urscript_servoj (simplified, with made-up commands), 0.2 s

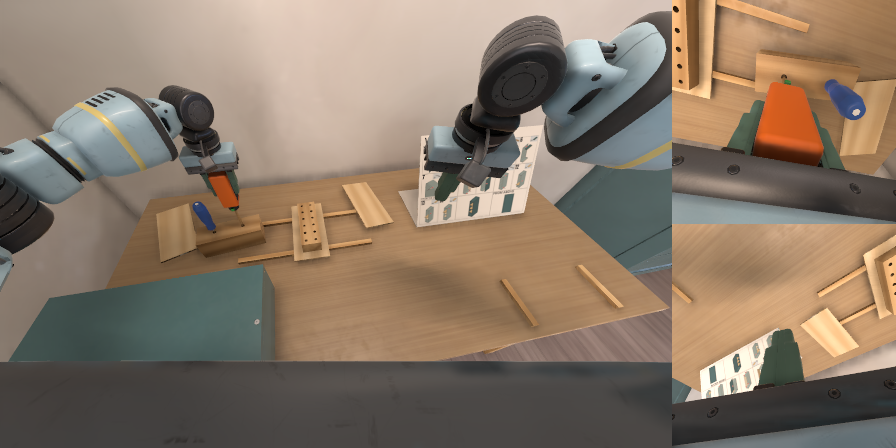R joints 118 45 -84 113 92 -97 78, 465 -196 337, 17 -3 -99, 17 99 0, 0. L joints 106 36 -87 67 87 -90 44, 608 294 219, 0 2 -100, -22 98 2, 42. Torso joints 464. Base. Head 0 50. Camera 154 0 617, 64 0 -77, 0 -100 0
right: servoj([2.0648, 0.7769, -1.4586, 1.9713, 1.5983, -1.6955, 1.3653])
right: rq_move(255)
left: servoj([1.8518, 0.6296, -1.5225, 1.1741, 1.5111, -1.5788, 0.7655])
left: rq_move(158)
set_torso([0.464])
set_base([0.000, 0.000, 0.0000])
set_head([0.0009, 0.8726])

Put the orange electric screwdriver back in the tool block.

left: servoj([1.8527, 0.6292, -1.5215, 1.1723, 1.5113, -1.5799, 0.7641])
left: rq_move(181)
set_base([0.000, 0.000, 0.0004])
